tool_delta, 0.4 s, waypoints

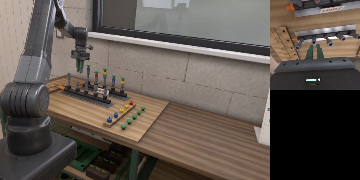R -319 325 1168, -4 100 -8, 89 0 -45, 12. Base. Camera 508, 3 34 94, 100 -10 0

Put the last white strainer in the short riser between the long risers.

R489494522500500496497
